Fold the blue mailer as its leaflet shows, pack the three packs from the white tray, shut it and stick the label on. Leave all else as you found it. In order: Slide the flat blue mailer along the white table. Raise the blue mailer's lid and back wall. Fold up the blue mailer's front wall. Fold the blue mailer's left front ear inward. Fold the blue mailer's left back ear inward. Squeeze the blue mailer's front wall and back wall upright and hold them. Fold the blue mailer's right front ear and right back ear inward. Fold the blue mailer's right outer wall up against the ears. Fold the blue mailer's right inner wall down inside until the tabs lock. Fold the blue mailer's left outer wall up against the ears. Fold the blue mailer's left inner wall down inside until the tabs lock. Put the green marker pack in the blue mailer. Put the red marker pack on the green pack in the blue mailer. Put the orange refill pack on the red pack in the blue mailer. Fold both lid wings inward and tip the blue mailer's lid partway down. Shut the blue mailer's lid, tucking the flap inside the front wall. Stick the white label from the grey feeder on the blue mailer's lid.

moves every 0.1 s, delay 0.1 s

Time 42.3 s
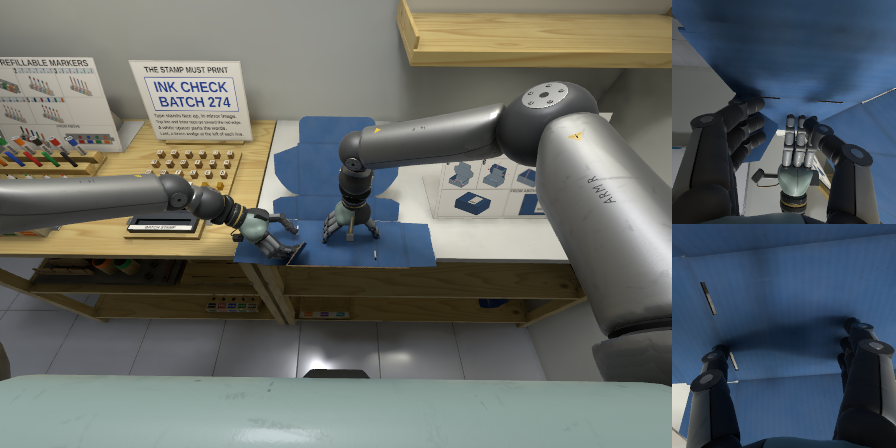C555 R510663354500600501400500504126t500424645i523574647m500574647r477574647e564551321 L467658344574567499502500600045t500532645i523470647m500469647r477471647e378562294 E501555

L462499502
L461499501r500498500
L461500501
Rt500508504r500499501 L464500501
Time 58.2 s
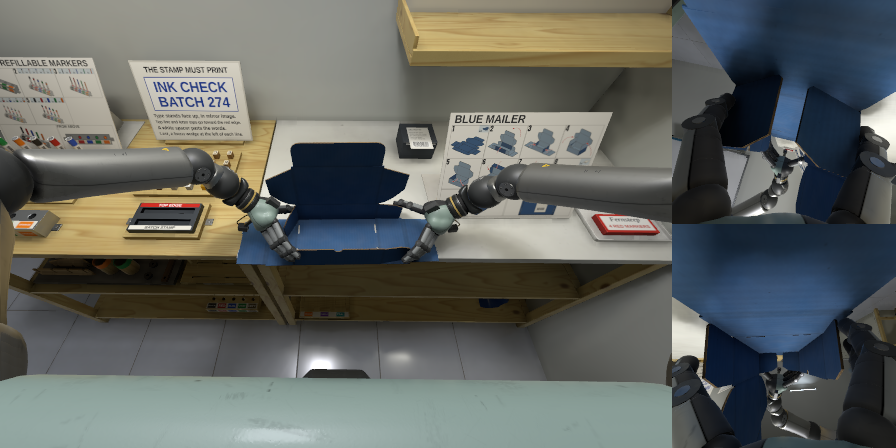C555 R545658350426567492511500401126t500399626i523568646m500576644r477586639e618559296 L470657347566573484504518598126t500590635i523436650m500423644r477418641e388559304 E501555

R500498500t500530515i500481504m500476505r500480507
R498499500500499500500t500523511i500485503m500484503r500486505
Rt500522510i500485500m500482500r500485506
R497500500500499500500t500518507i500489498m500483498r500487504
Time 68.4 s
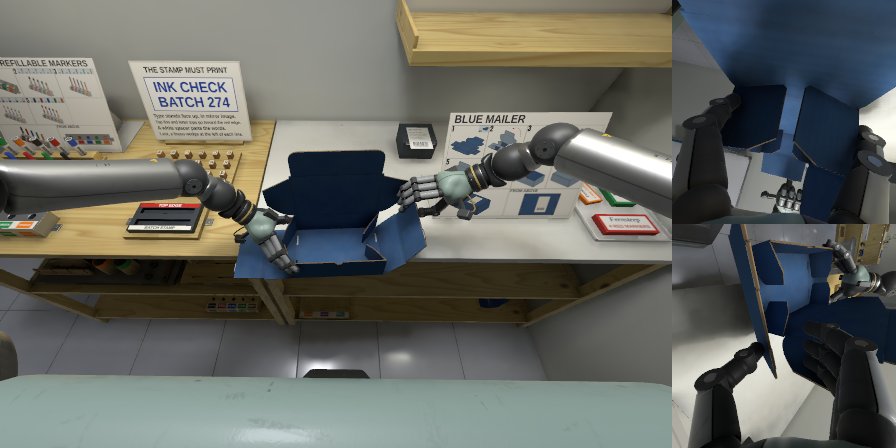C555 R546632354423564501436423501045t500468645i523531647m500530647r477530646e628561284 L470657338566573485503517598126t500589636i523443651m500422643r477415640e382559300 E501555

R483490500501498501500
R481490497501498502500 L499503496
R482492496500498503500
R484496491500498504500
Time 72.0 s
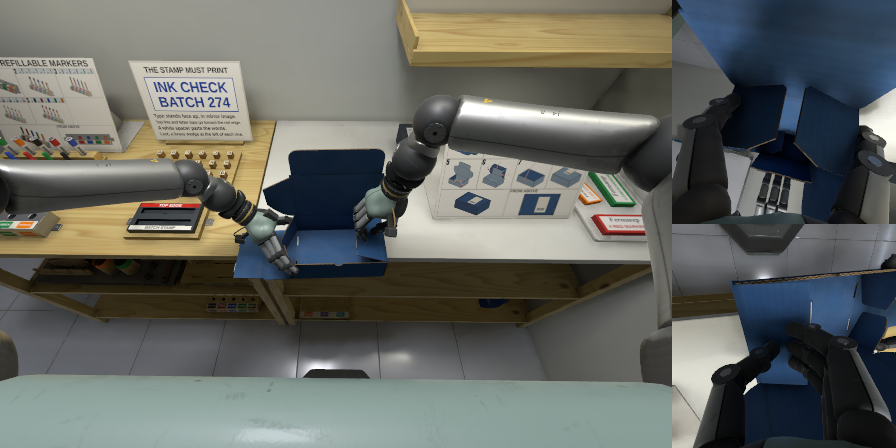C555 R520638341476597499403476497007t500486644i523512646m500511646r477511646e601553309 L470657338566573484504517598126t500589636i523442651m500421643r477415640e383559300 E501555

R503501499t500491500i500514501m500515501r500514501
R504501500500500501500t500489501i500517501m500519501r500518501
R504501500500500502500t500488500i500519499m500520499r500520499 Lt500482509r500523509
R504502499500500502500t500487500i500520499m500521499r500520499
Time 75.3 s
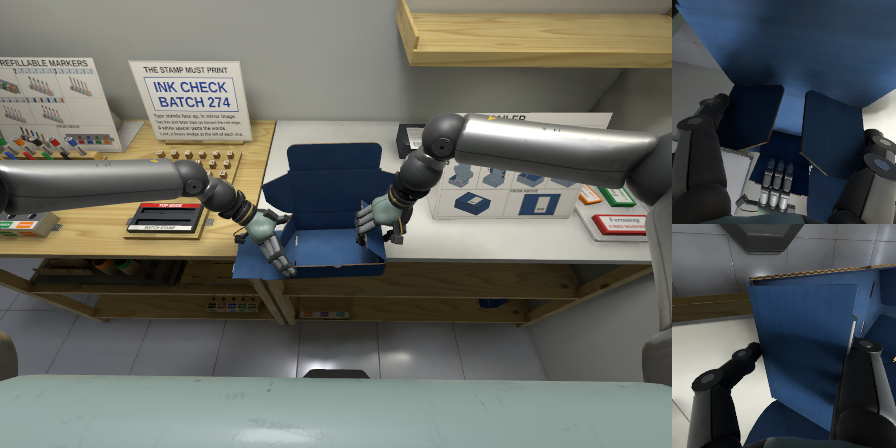C555 R524645341476597499403476497048t500465644i523533645m500531646r477530646e605557307 L470657338566573484504518598126t500598629i523426646m500410636r477407634e383559300 E501555

R498511497500500483500t500503500i500500501m500502500e459489521 Lt500506494i500477485r500487489
R499512497500500483500t500502500m500502500r500502500e456486520 Lt500503498i500490493r500498498
R500509498501500488500t500502500i500499500e468491513 Lt500502498r500502501
Rt500502500i500499500m500501500e487497506 Lt500502498r500501501
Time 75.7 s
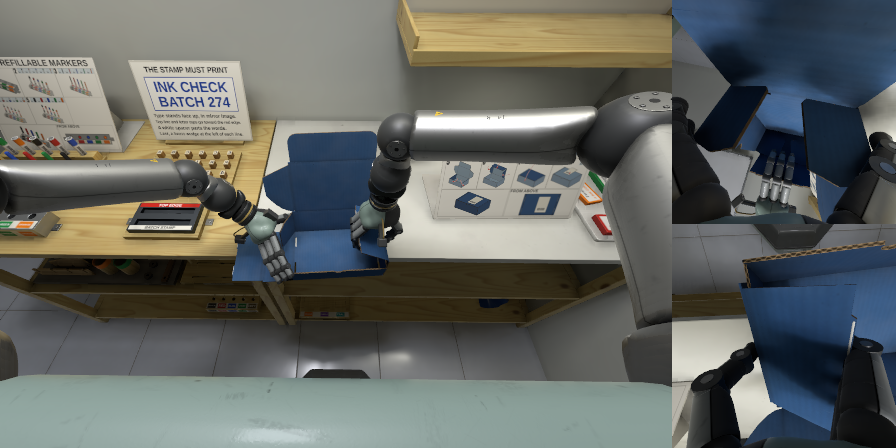C555 R524648341500600499400500498053t500463645i523535646m500534646r477534646e589551315 L471657338566573484504518598126t500602625i523400630m500399629r477396627e383559300 E501555

Lt500501499r500501501
Rt500502500i500499500r500501500
Lt500501499
Ri500499500 Lr500502501
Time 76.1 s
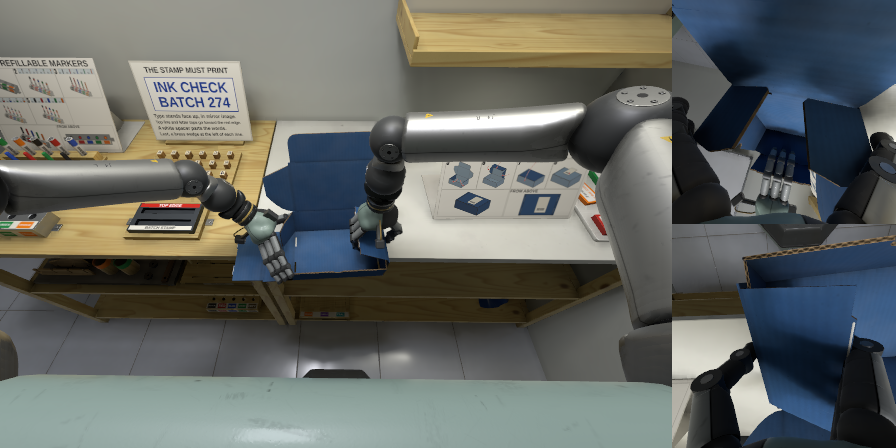C555 R524649341502600500400502498054t500462645i523535646m500534646r477534646e585550317 L470658338566573484504518598126t500602625i523400630m500399629r477396628e383559300 E501555

Rt500502500 Lt500500501i500501501m500501501
R499499499500498503500t500501500i500499500 Lt500496504i500505503m500505503r500501501
R498497499500496507500t500500499i500501500 Lt500492507i500509505m500509505
R498496499500497511500t500499500m500501500 Lt500489509i500512507m500512507
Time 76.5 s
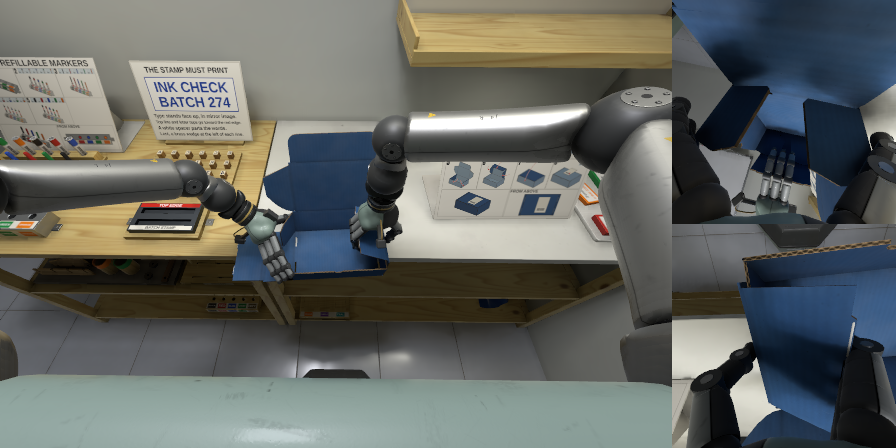C555 R524649341499600500400499496055t500461645i523536646m500534646r477535646e586550316 L470657338566573484504518598126t500601626i523403632m500402631r477397628e383559300 E501555

R498495499499499514500i500501500m500502500r500501500 Lt500488510i500512508m500512508
R499494499499500516500t500500501i500501500r500502500 Lt500501499i500512508m500499499
R500493499499500519500t500499500i500503500m500503500r500504500 Li500511508
R501491499499500524500t500496499i500506500m500507500r500507500 Li500511507m500497498
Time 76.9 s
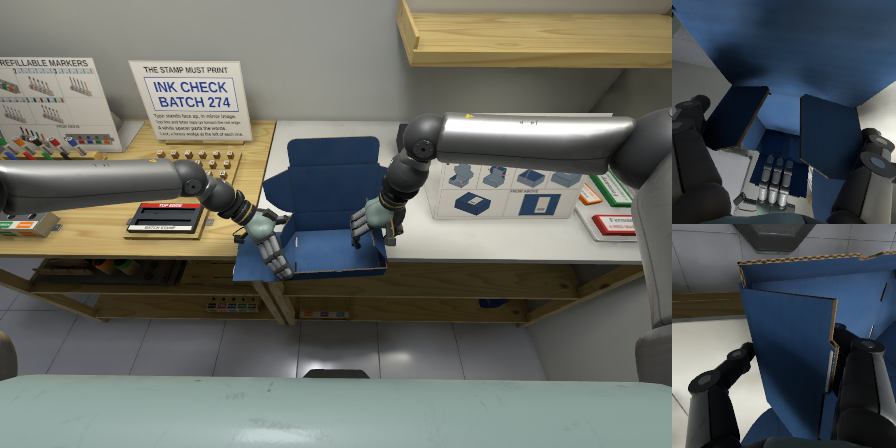C555 R522647340478597498403478495060t500457646i523537646m500536646r477536646e598553311 L470657338566573484504518598126t500596631i523416641m500407634r477397628e382559299 E501555

R502490499498500526500t500493499i500509500m500510500r500510500 Lt500493505i500499499m500502501r500502502
R504489499498500528500t500490499i500511500m500512500r500511500 Lt500491507m500503502r500502501
R505490500499500528500t500488499i500512500m500512500r500512500 Lt500491507
R507491500499500527500t500486499i500512500m500512500r500512500 Lm500503502
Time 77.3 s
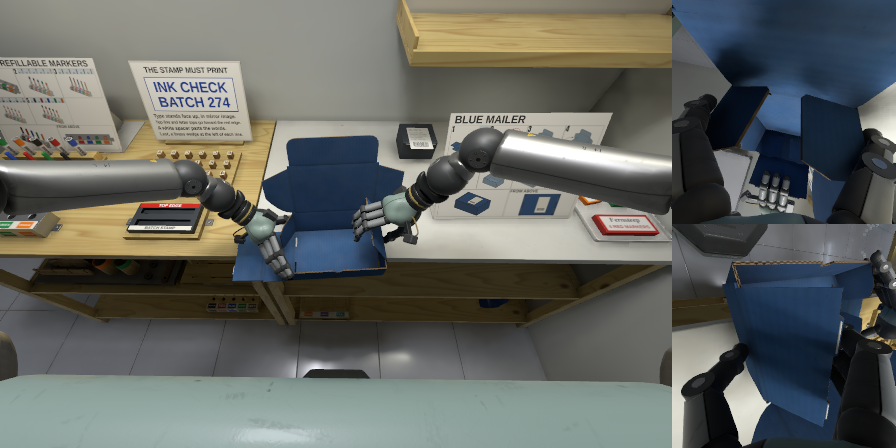C555 R522643340446584496416446496078t500449645i523545646m500544647r477545646e616560297 L470657338566573484504518598126t500595631i523420643m500406634r477397628e382559300 E501555

R509493500499500526500t500488499i500509500m500509500r500509500e519515475 Lt500496503m500503503
R510495500499500524500m500506500 Li500501500m500504502
R510497500498500522500
R507499499499500514500
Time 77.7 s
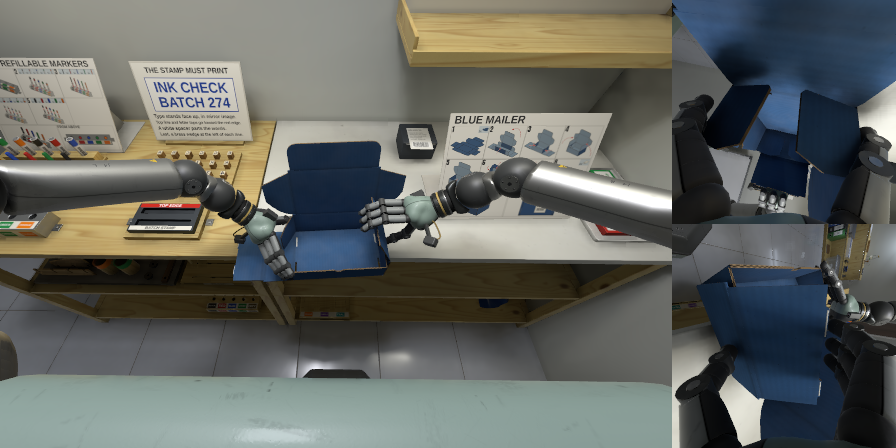C555 R526639341418558495442418496103t500435644i523556647m500556647r477556647e626567286 L470657338566573484504518598126t500592634i523417641m500408635r477399629e382559300 E501555

Rt500500501 Lt500497502i500501501m500503502r500501500
Rt500501501
R498499499t500503501
Rt500504501 Lm500503502r500498499
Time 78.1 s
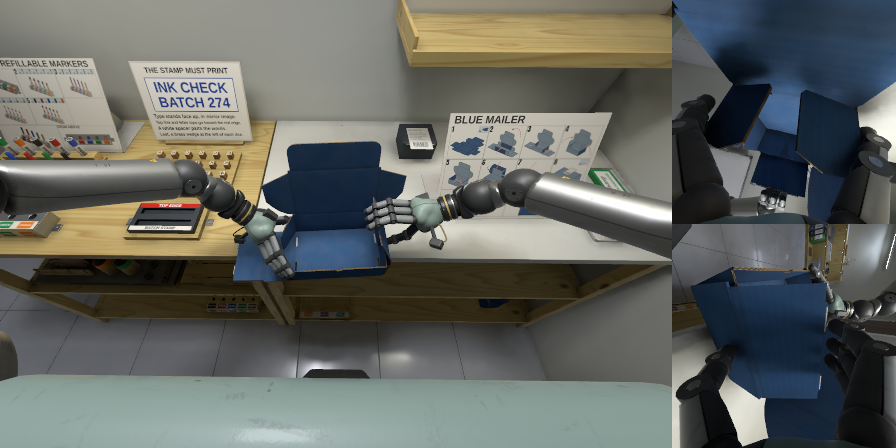C555 R527638341412547495453412497106t500434644i523557646m500557647r477557647e627570283 L470657338566573484504518598126t500592634i523419642m500410636r477401631e382559300 E501555

Rt500505501
Rt500506501 Lr500499499
Rt500507501 Lr500502501
Rt500507501 Lr500503502
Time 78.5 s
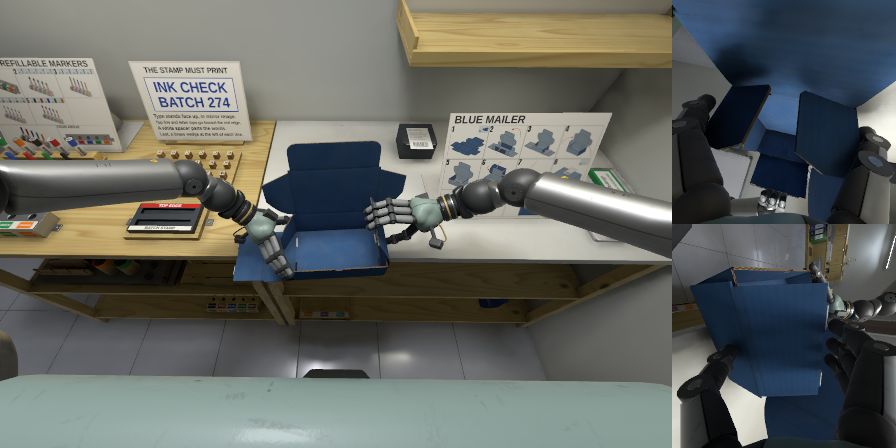C555 R527638341412547495453412497103t500436644i523557646m500557647r477557647e627569283 L470657338566573484504518598126t500591634i523419642m500410636r477399629e382559300 E501555

Rt500507501 Lm500503502r500501501
Rt500506501
Rt500506501
hold
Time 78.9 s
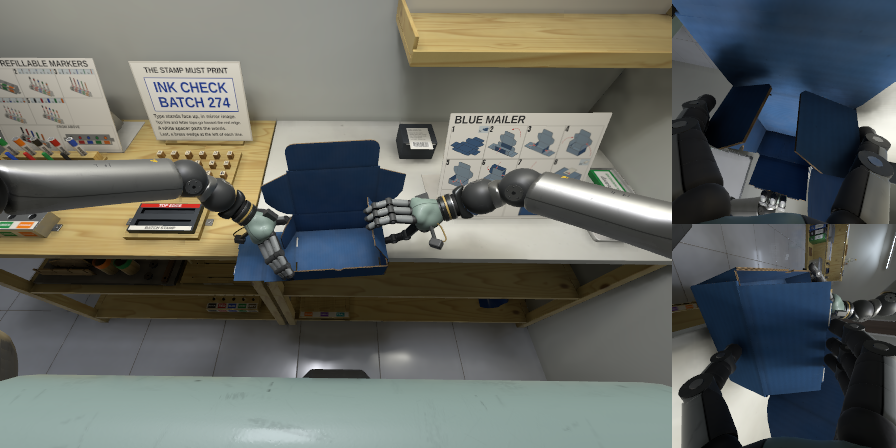C555 R527638341412547495453412497099t500440645i523557646m500557647r477557647e627569283 L470657338566573484504518598126t500591634i523419642m500410636r477399629e382559300 E501555

R501498499500500503500 Lr500502501
R505496499499500509500
R508496499499500514500 Lt500499501
R508497499499500515500 Lt500498501m500503501
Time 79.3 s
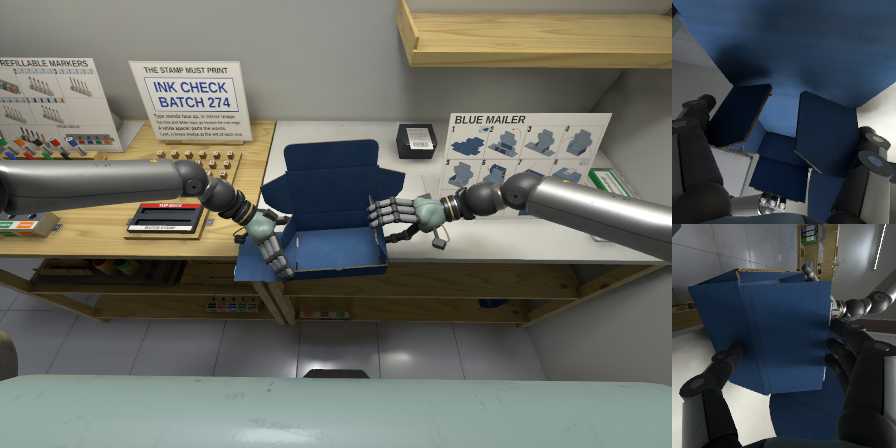C555 R529637341408540494460408498098t500441645i523558646m500557647r477557647e627571282 L470657338566573484504518598126t500591634i523419642m500411637r477400630e383559300 E501555

R506497499500500512500 Lm500503501
R502498499500501507500t500502500 Lt500498502
R500499498
Rt500501500
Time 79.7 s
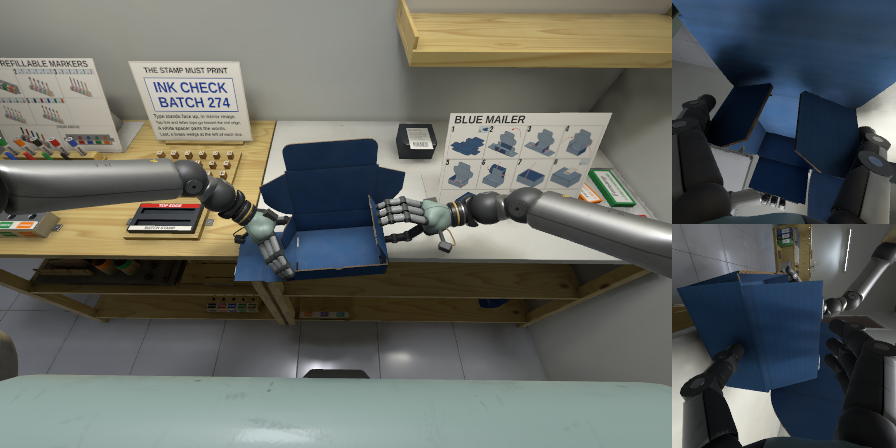C555 R531636341404526495474403499097t500443645i523558646m500557647r477557647e627575279 L470657338566573484504518598126t500591635i523419642m500412637r477401631e382559300 E501555

Lt500497502i500501501m500503502
R499501499t500503500i500497500m500498500r500497500
R499503499500500499500t500506500i500493500m500494500r500494500 Li500502501r500501500
R499505499500499498500t500509500i500490500m500491500r500490500 Lm500503502
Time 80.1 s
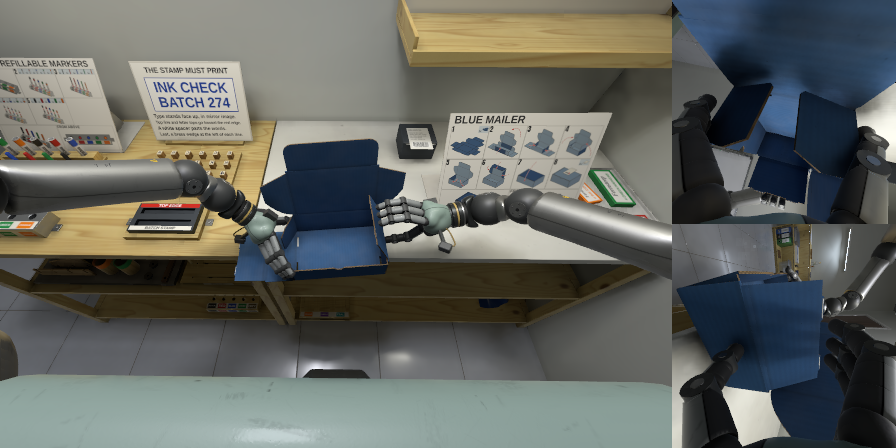C555 R531637341404526495474404499096t500443645i523556646m500556647r477556647e628575279 L470657338566573484504518598126t500591635i523420643m500412637r477401631e382559300 E501555

R499505499500500498500t500510500i500489500m500489500r500489500 Lt500497502
R499505499500500498500t500509500i500488500m500489500r500488500 Lm500503502
R499505499501500497500t500508500i500488500m500488500r500488500
R498504499501500495500t500507500i500494500m500489500r500495500
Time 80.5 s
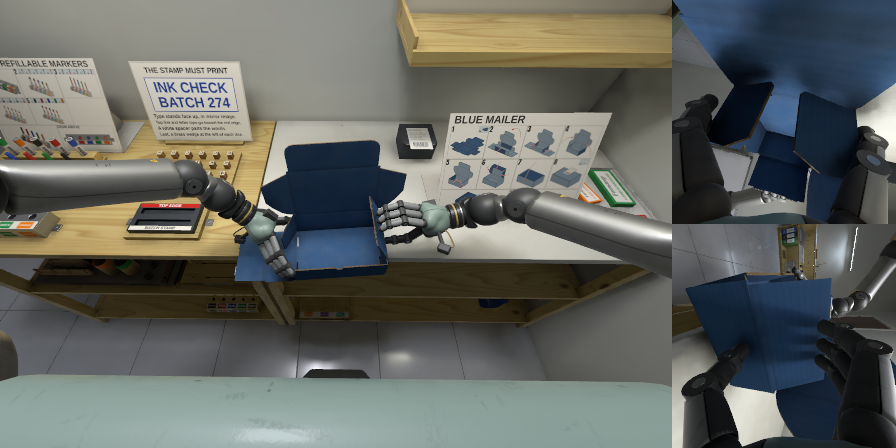C555 R531639341405529495471404499079t500449645i523545646m500546647r477545646e627575280 L470657338566573484504518598126t500590635i523421643m500413638r477403632e382559300 E501555

R497503499500500494500t500508500i500495500m500495500r500495500 Lt500497502
R497503499500500493500t500509500i500496500m500496500r500496500
R496503499501500490500t500510500 Lr500499499
R495503499501500486500t500510499i500493499m500492499r500493499
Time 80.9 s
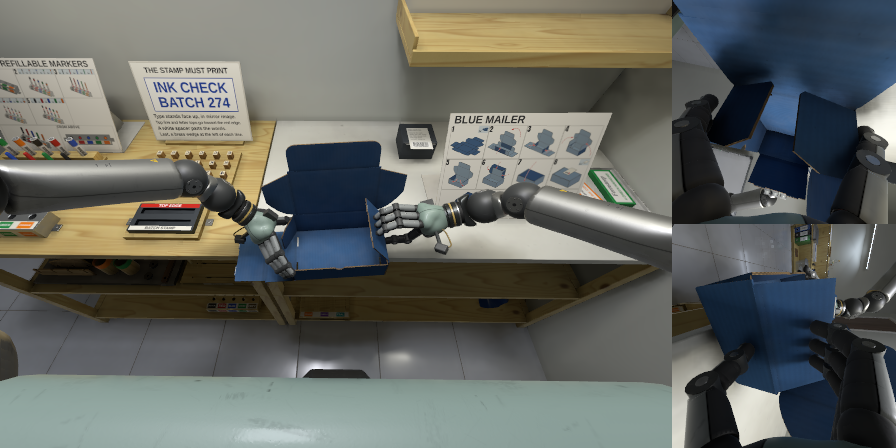C555 R531641341408538495462407498064t500456645i523537646m500537647r477537647e627573281 L470657338566573484504518598126t500590635i523421643m500413638r477403632e382559300 E501555

R493502498501500481500t500523496i500486498m500486498r500486498e496482513
R491502498501500477500t500533490i500481496m500481496r500481496
R490502498501499474500t500527492i500484497m500483496r500484497
R489503498501499473500t500518496i500490499m500487498r500488499 Lm500503502
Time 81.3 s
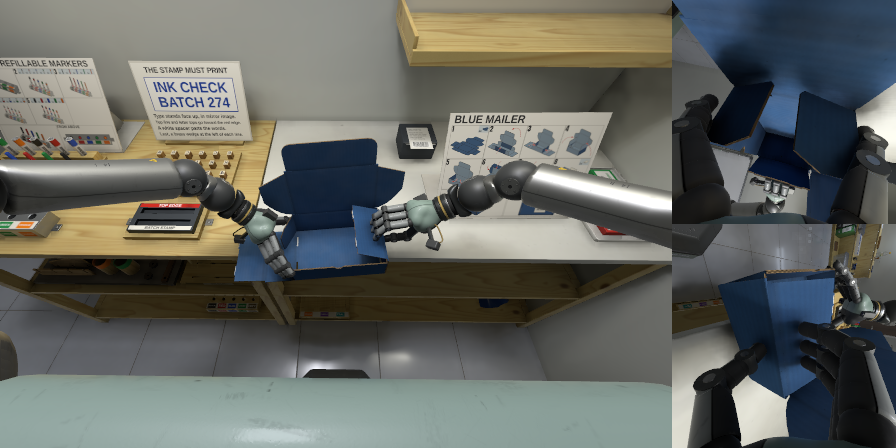C555 R529643341421561496439421497038t500470643i523525645m500526645r477527645e626566286 L470657338566573484504518598126t500590635i523421643m500413638r477403632e382559300 E501555

R488503498502499472500t500505500i500497501m500494500r500495500
R488504498502500472500t500498502i500503502m500500502r500501502
R488505498502500473500t500495502i500506502m500505502r500506502e457481540
R489506498501499473500
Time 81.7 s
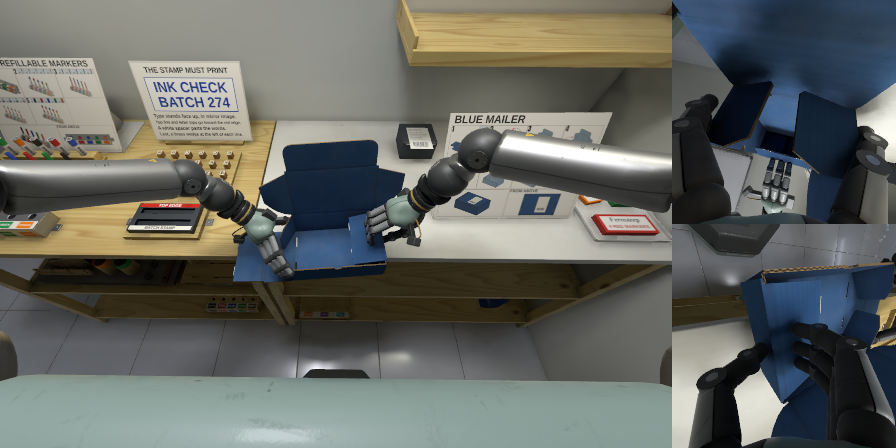C555 R526646341457590498410457496029t500471644i523519645m500518645r477519645e616559298 L470657338566573484504518598126t500590635i523421643m500412638r477402632e382559300 E501555

R491507499501500473500t500501500i500504501m500505502
R493506499502500477500t500501500
R496504499501500488500i500502501m500504502
Rt500501500m500502501
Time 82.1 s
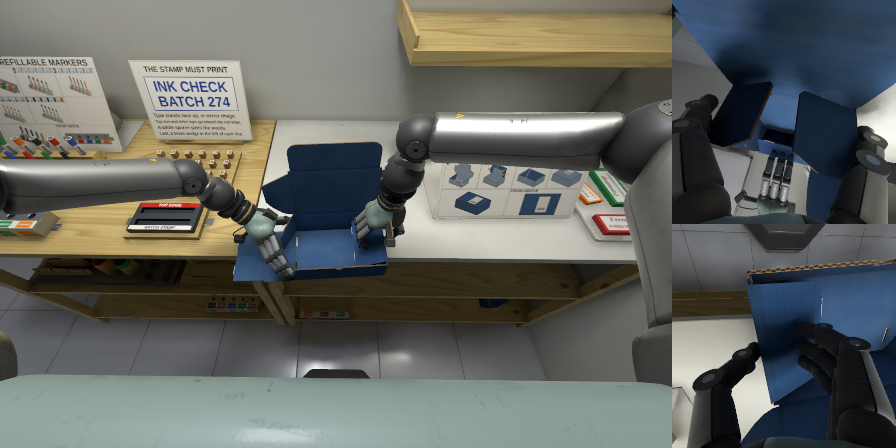C555 R524648341490600499401490494040t500465645i523523646m500523646r477524646e596552312 L470657338566573484504518598126t500590636i523421643m500413638r477402632e383559300 E501555

Rr500501500
Ri500501500m500501500r500502501
hold
R500502499500500498500t500505499i500500499m500499500r500499500 Lt500498501m500502501
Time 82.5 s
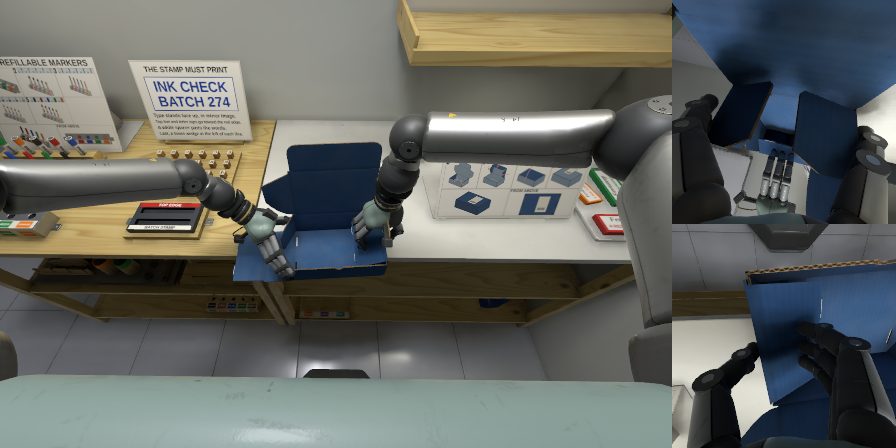C555 R524648341491600499401491495042t500464645i523524647m500524647r477525646e593551314 L470657338566573484504518598126t500590636i523421643m500413638r477403632e383559300 E501555

R501506499501499492500t500507499i500498499m500499500r500497499 Lt500499500m500501500
R502509500501499488500e468492512 Lt500501500i500499500m500499500
R501511500501500488500m500497499e464488512 Lt500502499i500499499m500499499r500498499
R501512500501500489500i500498500m500496499 Lt500502499i500498499m500498499
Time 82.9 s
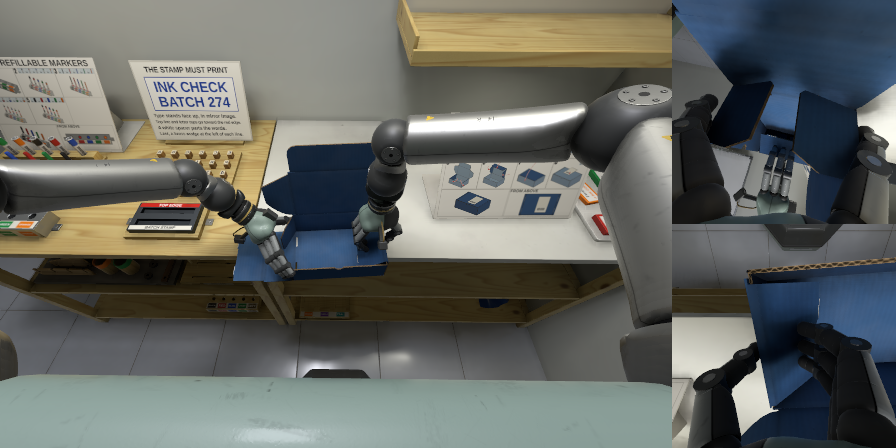C555 R525651341504600500400504494039t500468644i523523646m500524646r477523646e586550316 L470658338566573484504518598126t500591635i523420643m500412638r477403632e383559300 E501555

R502513499500500491500t500504499r500498500 Lt500501498i500498498r500497498
R503513498500500492500t500505499i500498500e475502506 Lt500504496i500495497m500496497r500497498
R503512498501500493500t500503500m500499501e475497504 Lt500509492i500488492m500490494
R503510499501500494500i500500501e479500503 Lt500511490i500480488m500487492
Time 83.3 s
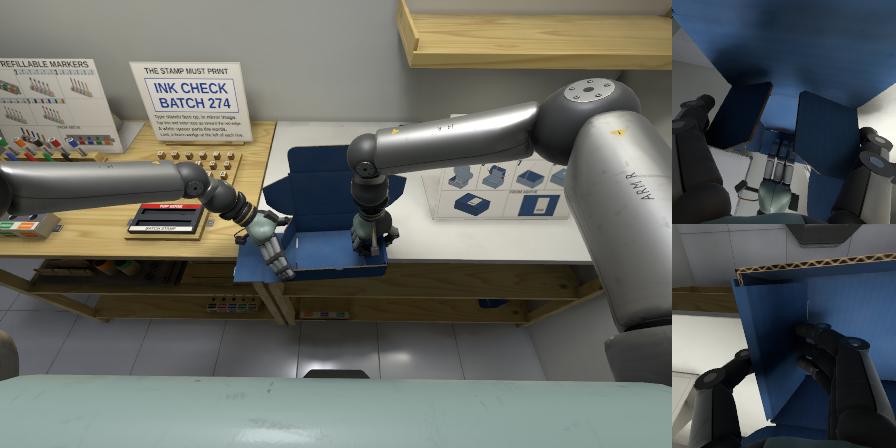C555 R526657341517599501402517493033t500470644i523522646m500521646r477522646e574549319 L471658338566573484504518598126t500593633i523417641m500409636r477399629e383559300 E501555

R503507499500500495500t500500501r500500501 Lt500508493i500483489
R503506499t500499500 Li500489493
Ri500501500r500501500
Rt500499500r500501500
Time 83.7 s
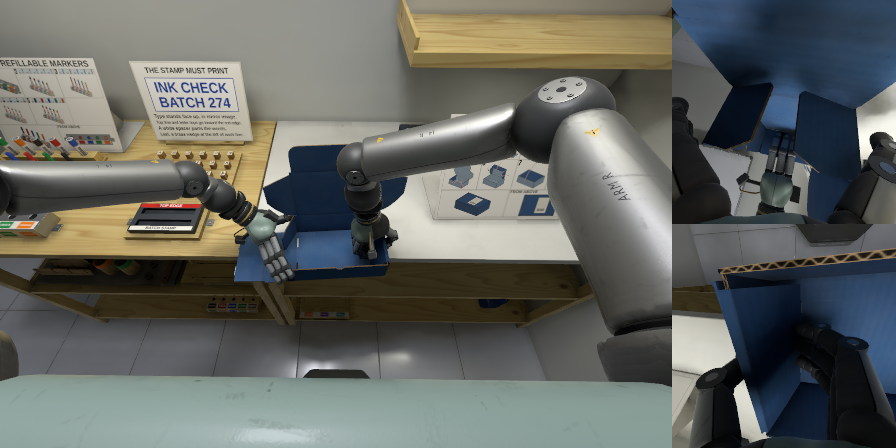C555 R527660341522597501403522493034t500470645i523522646m500521646r477522646e568550320 L471658338566573484504518598126t500602625i523399629m500397629r477398629e383559300 E501555

Rt500499500
hold
Rt500499500
hold
L500499499
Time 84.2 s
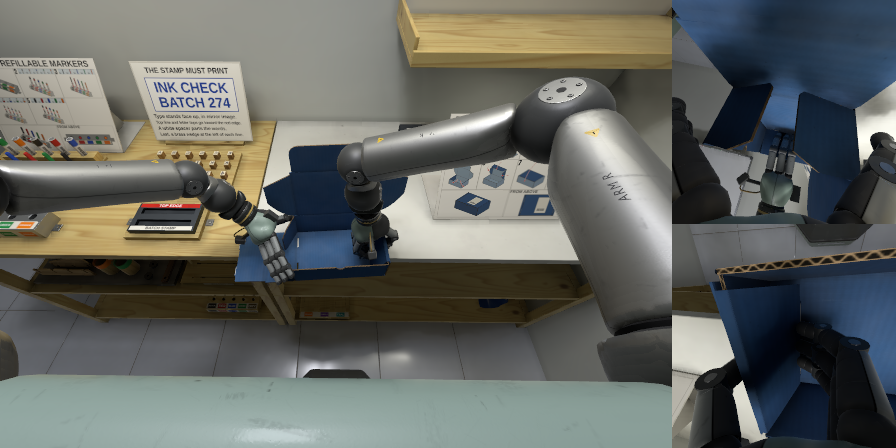C555 R526660341522597501403522493035t500469644i523523646m500521646r477522646e568550320 L471658338566573484504518598126t500602625i523398629m500397629r477398629e383559300 E501555

L500499499500499500500
hold
hold
R503501498501501499500t500502500i500499500m500499500r500499500 L487485502t500498503i500503502m500504502r500503502
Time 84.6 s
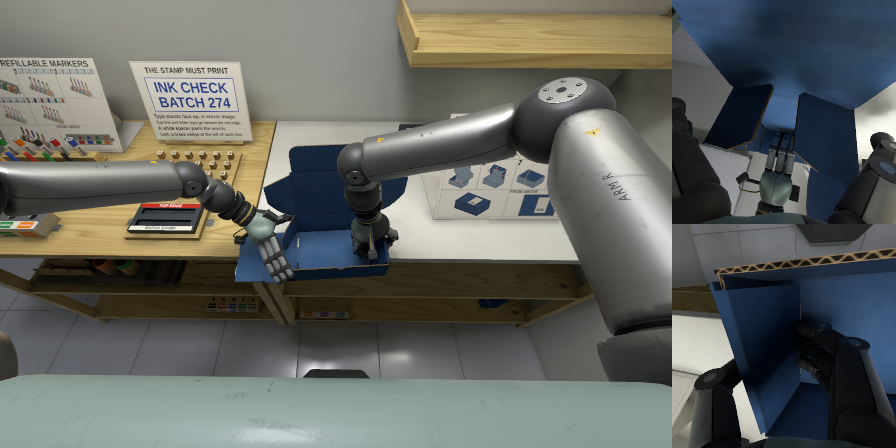C555 R526660341522597501403522493035t500468644i523523646m500521646r477522646e568550320 L470658338566573485503518598126t500602625i523398629m500397629r477398629e383559299 E501555

R505501498t500504500i500498500m500498500r500498500 L474472505t500494505i500507504m500508504r500507504
R505500498t500505500i500497500 L474467506498498499500t500491508i500510506m500511506r500511506
R505500499t500505499m500497499r500497499 L480471505495495499500t500488510i500511507m500511507r500512507
R505500499500500501500t500506499i500496499m500495499r500496499 L489481505490488498500t500489509i500511507m500510507r500511507
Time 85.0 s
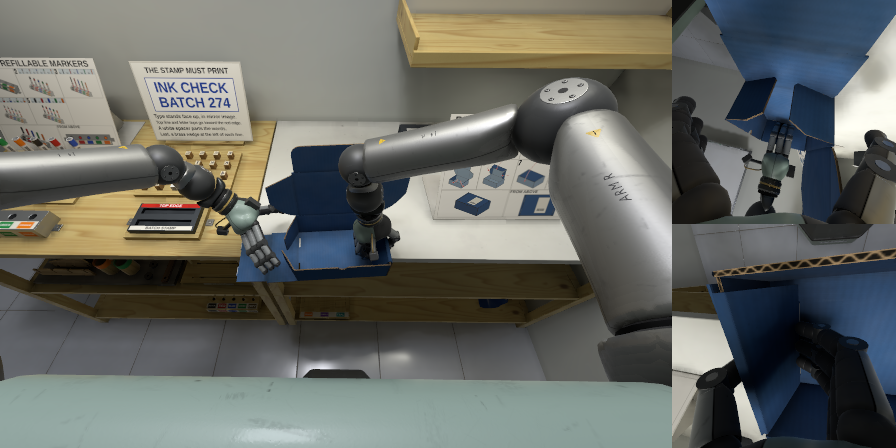C555 R528660341523597502403523495032t500471645i523521646m500521647r477521646e568550320 L461647340567572485501520598126t500597630i523406634m500407634r477407634e378554295 E501555

R504500499500500502500t500506499i500496499m500494499r500496499 L498492502485482497500t500488509i500510507m500511508r500511508
R504500500500500503500t500506499i500495499m500494499r500496500 L501497501482480496500t500488508i500510507m500512508r500510508
R504500500t500507498i500495499m500494498r500496499 L502497501482479496500t500488508i500510506m500512507r500510507
R502500499500500501500t500508498i500495499m500493498r500495499 L502498500482479496500t500488506i500511506m500512505r500511505
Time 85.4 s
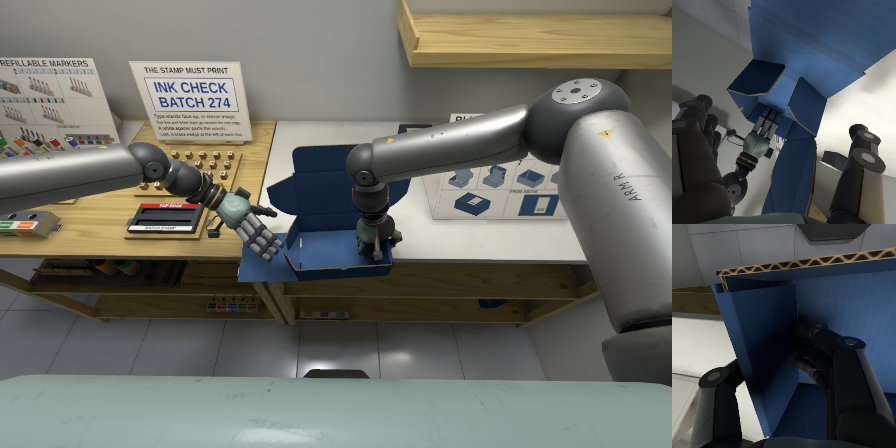C555 R530660341520598502402520495027t500474644i523518646m500518646r477519646e572550320 L459643342574566488477542588126t500584640i523417642m500419643r477418643e374556290 E501555

R501499499500500501500t500509498m500492498r500495499 L503497500483479496500t500488504i500512504m500511503r500508503
Ri500495499r500495499 L503497501483479495500t500490502i500506502m500503501r500506501
Rt500510497i500495499r500495499 L504498501482479495500i500503500m500503500r500504500
Rt500512497i500494499m500492498r500494499 L504498500482479496500t500498500i500503500m500502500r500504500
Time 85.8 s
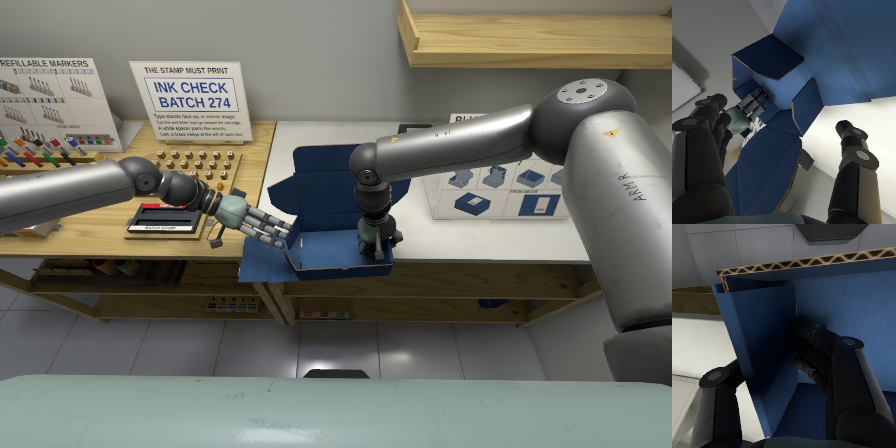C555 R530660341519598501402519495025t500474644i523517646m500517646r477517646e573550319 L460642343580559495458563566124t500572645i523429647m500430647r477428646e370561285 E501555

Ri500494498m500491497r500494498 L503498500483479496500t500501501i500504501m500504501r500504501e493506488
Rt500514496i500493498r500493498 L503498500483479496500t500492504i500510502m500508502r500509502
L504498500482478496500t500499500i500501500m500499500r500501500
Rt500515495i500493498m500490497r500492498 L504499500482478496500t500491502i500503501m500503501r500504501
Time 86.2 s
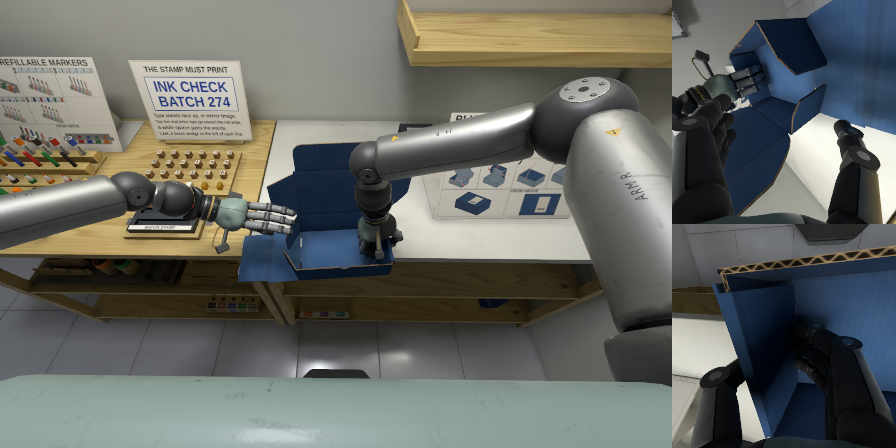C555 R530660341519598501402519494024t500475644i523516646m500516646r477517646e573549319 L461641343584555506446579531119t500570646i523433647m500433647r477433647e367564279 E501555

Rt500516495i500492498m500489497r500492498 L503502500483479496500t500504498i500496499m500497499r500496499
Ri500491497m500489496r500491497 L504510500487484497500t500503498m500498499
Rt500516494i500491497m500489496r500491497 L504518500491489498500r500497499
R501500499t500516494i500491497m500488496r500491497 L503513501495494499500
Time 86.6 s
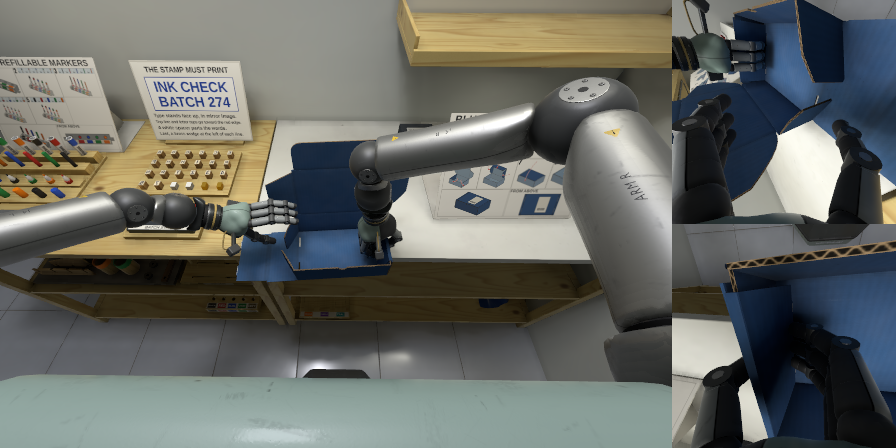C555 R530660341519598501402519495016t500480643i523514646m500513646r477514646e573549320 L463644344583553518447585492118t500569646i523433647m500433647r477433647e365567275 E501555

Ri500490497m500488496r500491497 L502504500
Rt500514495m500488496r500491497
Rt500514495i500490497m500488496r500490497 L501499498
Rt500513495i500491497m500488496r500491497
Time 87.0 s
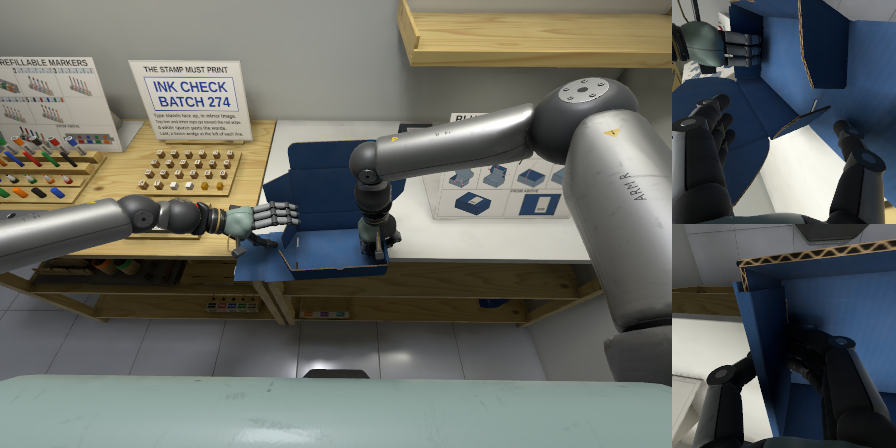C555 R530660341519598501402519495006t500486642i523509645m500509645r477509645e573549319 L463647345582553520448585487119t500569645i523432647m500432647r477432647e365569275 E501555

Rt500514494i500490496m500488495
Rt500516493i500490496m500487495r500490496
Rt500517493i500490496
Rt500518492m500487494r500490496
Rt500519492i500489496m500486494r500489496
Rt500520491i500488495m500485493r500488495
hold
Rt500522489i500487494m500484492r500487494
hold
Rt500523488i500486493m500483492r500486494
hold
R501499499t500525487i500485493m500482491r500486493
R501499501 L501499503
R501499504500502500500 L501499509500502500500
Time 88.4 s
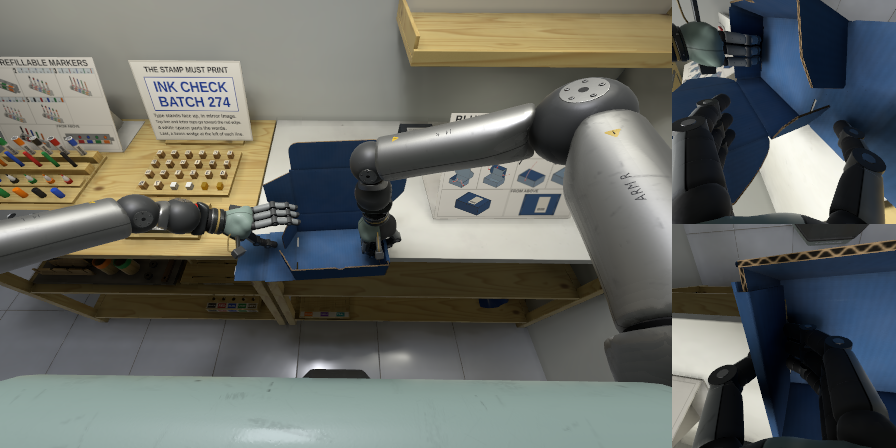C555 R530660341519598501402519494004t500485643i523508645m500507646r477507645e573549319 L463647345582553519448585488120t500569645i523432647m500432647r477432647e365569275 E501555

R501499506500503500500 L502499513500503500500
R501500507500503499500t500526486m500482491r500485493 L502499515500503500500
R501499507500504499500 L502499514500503500500
R501499507500504500500 L501499513500503500500
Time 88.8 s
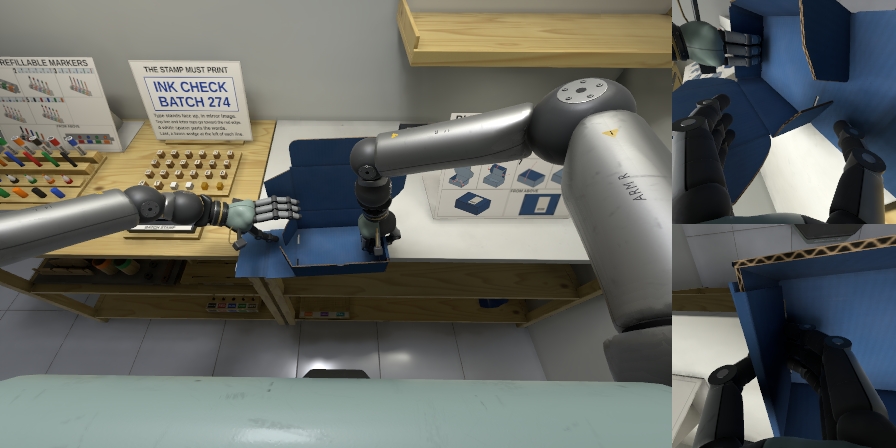C555 R530660344519598501402519498004t500485643i523507645m500507646r477508645e572550320 L463647350583553517448585489120t500569645i523432647m500432647r477432647e368570280 E501555

R500499505 L502498510500502500500
hold
L501499500
hold
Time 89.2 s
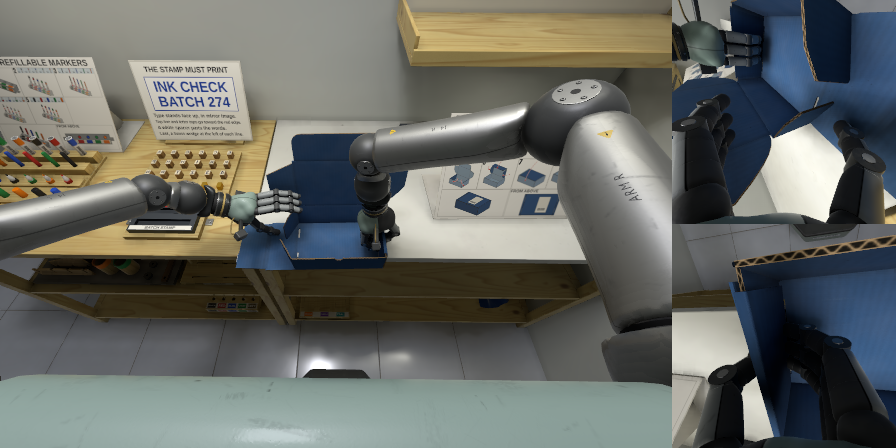C555 R530660346519598500402519501004t500485643i523507645m500507646r477508645e572550320 L464647354584553514448585491120t500569645i523432647m500432647r477432647e371570283 E501555

hold
Rt500521490i500488494m500485493r500488494 L502501496501499500500
Rt500515494i500491496m500488495r500491496 L503503493501498501500e499499499
Rt500509497i500495497m500492496r500494497 L503504494
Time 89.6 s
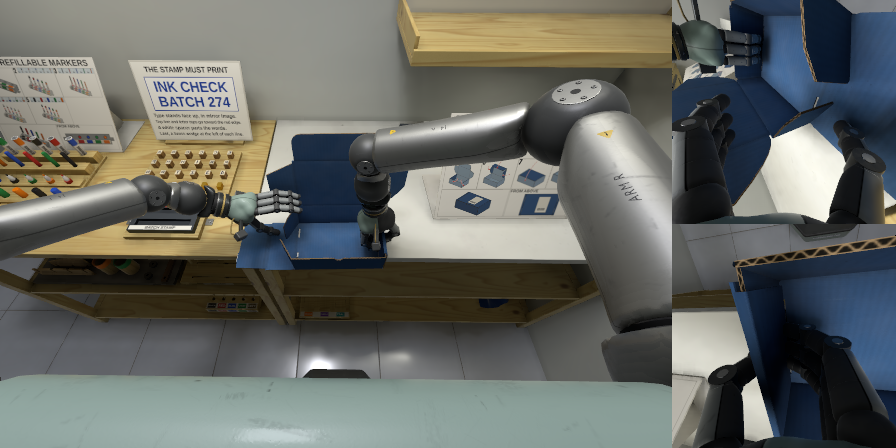C555 R530660346519598500402519501004t500485643i523507645m500507646r477508645e572550320 L464647354584553514448585491120t500569645i523432647m500432647r477432647e371570283 E501555

R502500499500501501500t500507498i500496498m500493497r500495498 L501504498
R504501499500500509500t500505499i500497499m500494498r500496499 L501506498
R505501499500499518500t500504499i500498499m500494497r500497499 L501506499
R507501499500500522500t500503500i500499500e554503484
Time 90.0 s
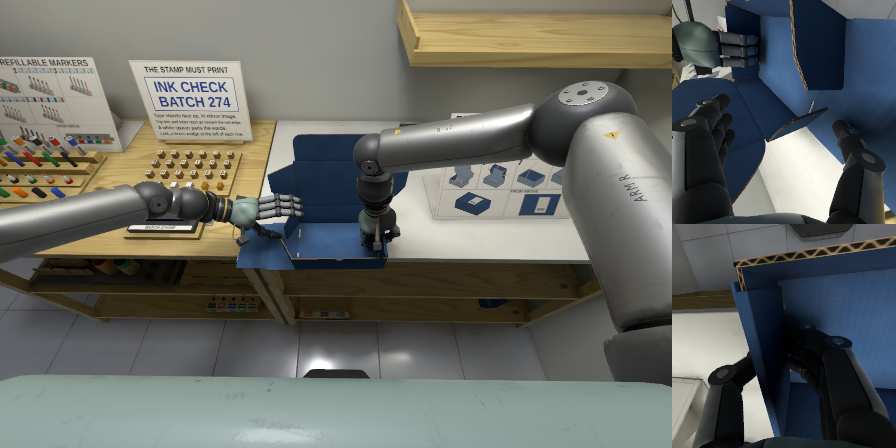C555 R530660346517599500401517501006t500484644i523507645m500507646r477508646e577550319 L464649353583553516448585490118t500568645i523432647m500432647r477432647e371570283 E501555

R507502499500500522500t500502500m500495498r500498499 Lt500505499
R507502499500499522500m500496498
R506502499500499523500t500501500 Lt500507498
R507503499500499523500r500499500 Lt500508498
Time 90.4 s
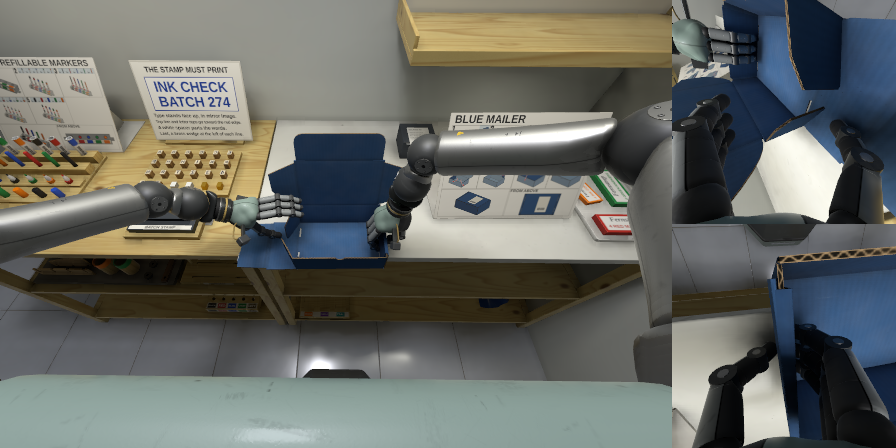C555 R531660346481598500402481500006t500484644i523508646m500507646r477508646e598553311 L464649353583554516447584491115t500565646i523432647m500432647r477432647e371571283 E501555

R507503499500499522500 L501503499t500509498
R506502500500500513500 Lt500510497
R504502500500500505500m500495498 Lt500511497
Lt500512496
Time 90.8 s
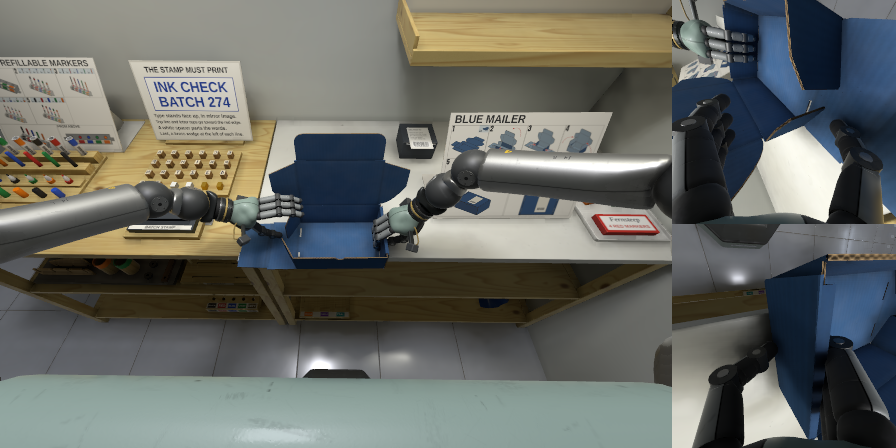C555 R532660346454589500411454499007t500484644i523509646m500509646r477509646e612559302 L464649353583554516447584491115t500565646i523432647m500432647r477432647e370571284 E501555

Rt500501500r500497499 Lt500513496
R502502499
R503507499 Lt500514495
R504512499 Lt500515495
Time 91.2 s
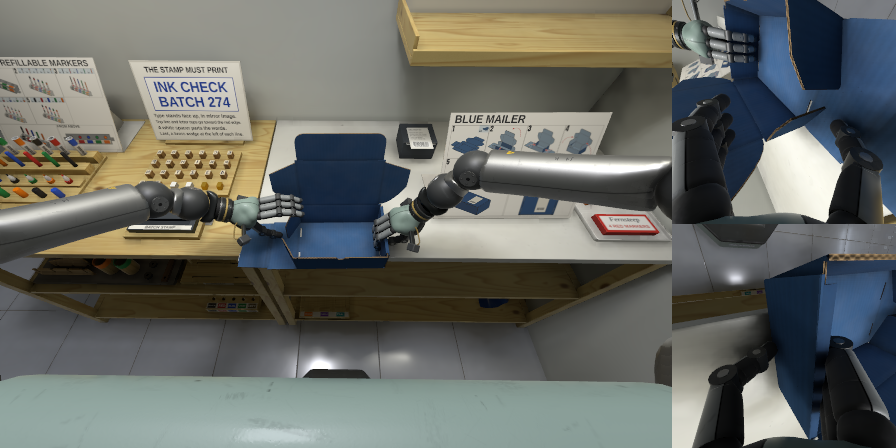C555 R532660346454589500411454499008t500484644i523509646m500509646r477509646e613559301 L464649353583553516447585491116t500566646i523432647m500432647r477432647e371571284 E501555

R504515499
R505518499t500502499i500498499m500497499r500498499 Lt500515494
R505519498 Lt500515494
Lt500516494
